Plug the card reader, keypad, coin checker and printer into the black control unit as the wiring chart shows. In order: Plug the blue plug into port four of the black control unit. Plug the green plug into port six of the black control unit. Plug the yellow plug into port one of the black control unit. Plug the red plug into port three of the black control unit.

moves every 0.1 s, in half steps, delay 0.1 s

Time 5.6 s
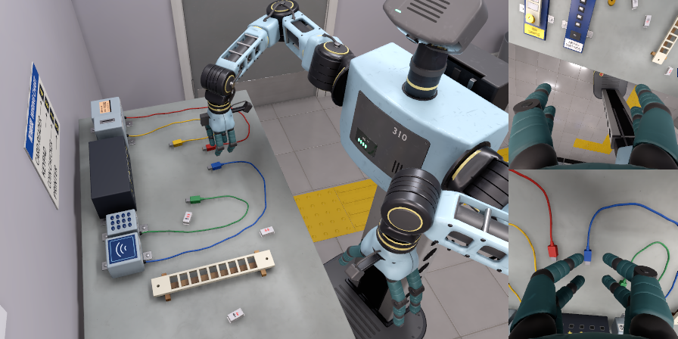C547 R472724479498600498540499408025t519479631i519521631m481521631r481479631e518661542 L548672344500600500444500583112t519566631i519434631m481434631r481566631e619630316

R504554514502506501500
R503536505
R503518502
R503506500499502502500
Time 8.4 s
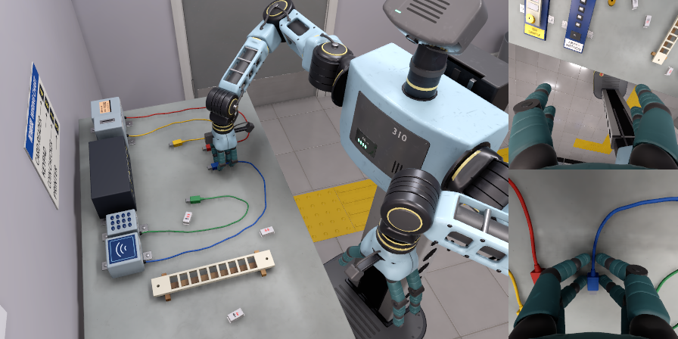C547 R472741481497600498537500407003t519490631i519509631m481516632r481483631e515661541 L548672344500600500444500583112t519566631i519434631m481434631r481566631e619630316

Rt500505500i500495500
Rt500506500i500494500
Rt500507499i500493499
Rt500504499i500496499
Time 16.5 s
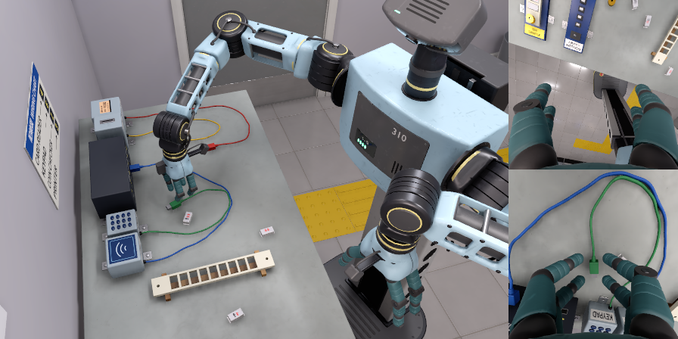C547 R446732445497600498556500417025t519479631i519521631m481521631r481480631e481654511 L548672344500600500444500583112t519566631i519434631m481434631r481566631e619631316

R503500500500498500500
hold
R502498501
hold
R502504501
R502516501
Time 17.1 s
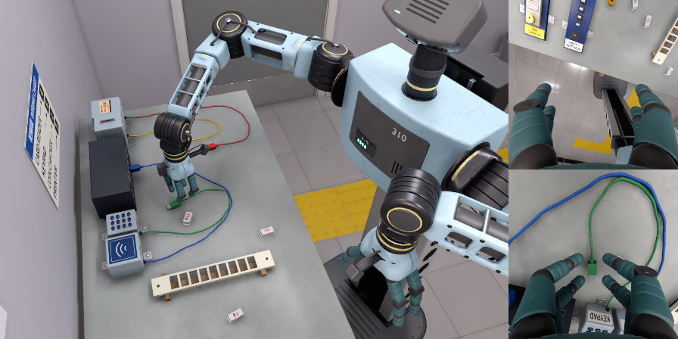C547 R446732445497600498557500418025t519479631i519521631m481521631r481480631e481654511 L548672344500600500444500583112t519566631i519434631m481434631r481566631e619631316

R500530503
R502542504
R502544504
R503534502
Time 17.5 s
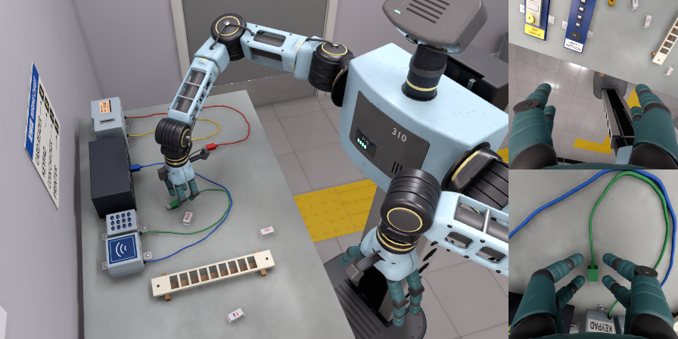C547 R446739445497600498557500418025t519479631i519521631m481521631r481480631e481656509 L548672344500600500444500583112t519566631i519434631m481434631r481566631e619631316

R502520501
R503508500
hold
hold
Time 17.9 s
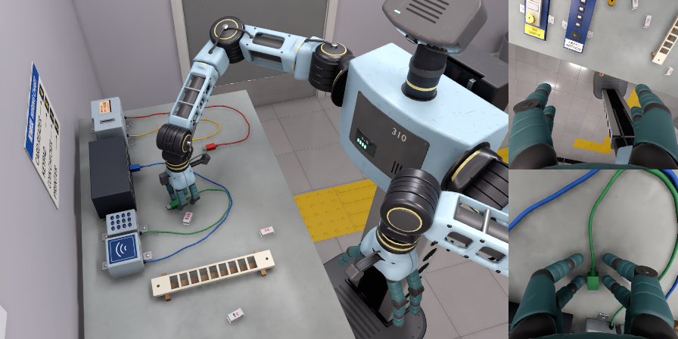C547 R446741445497600498557500418025t519479631i519521631m481521631r481480631e480657509 L548672344500600500444500583112t519566631i519434631m481434631r481566631e619631316

R502500501t500505500i500495500m500496500r500505500
hold
Rt500505500m500496500
Rt500505500i500495500m500496500r500505500
Rt500505500i500495500m500496500r500505500
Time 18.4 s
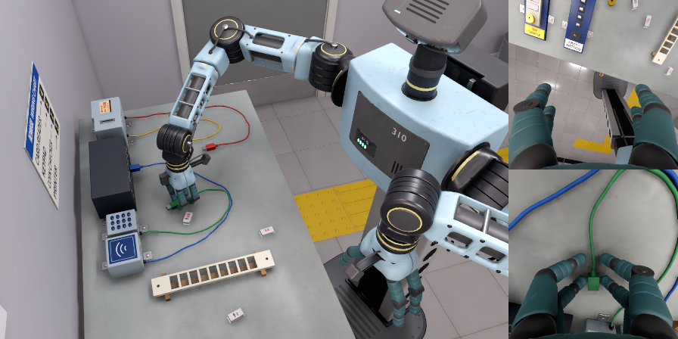C547 R446742445497600498557500418015t519484631i519516631m481517631r481484631e480657509 L548672344500600500444500583112t519566631i519434631m481434631r481566631e619631316

Rt500505500m500501500r500501500
Rt500505500i500495500m500501500r500499500
Rt500505500i500495500
Rt500505500i500495500
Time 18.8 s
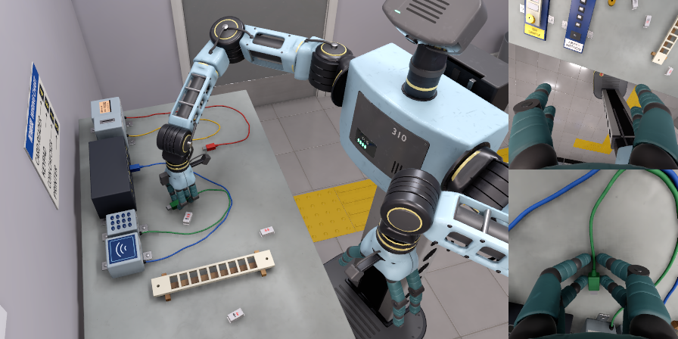C547 R446742445497600498557500418004t519491631i519511631m481518631r481484631e480657509 L548672344500600500444500583112t519566631i519434631m481434631r481566631e619631316

Rt500505500i500495500
Rt500506500i500495500
Rt500506500i500494500
Rt500503499i500497499m500499500r500502500
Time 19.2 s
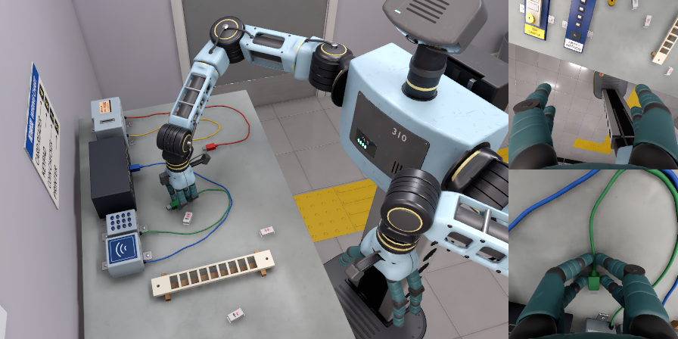C547 R446741445497600498557500418000t519494633i519509632m481518631r481484631e480657509 L548672344500600500444500583112t519566631i519434631m481434631r481566631e619631316

Rt500519489i500473484m500475489r500526488
Rt500532476i500456463m500457470r500544469
Rt500539465i500449444m500450453r500550451
Rt500538467i500450445r500549452
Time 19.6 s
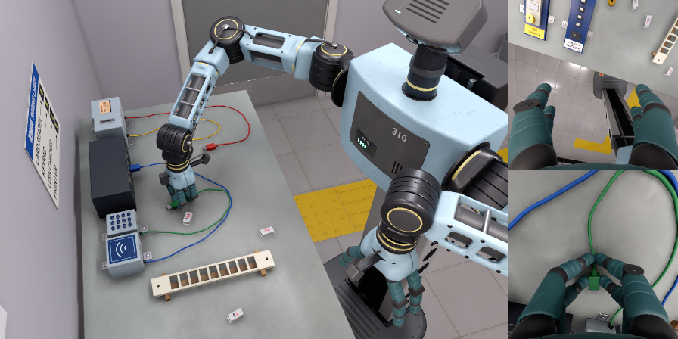C547 R446741445497600498557500418000t519497631i519507632m481515630r481488631e480657509 L548672343500600500444500583112t519566631i519434631m481434631r481566631e619631316

Rt500535469r500548452
hold
Rm500451454
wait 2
R502488501
R503472500
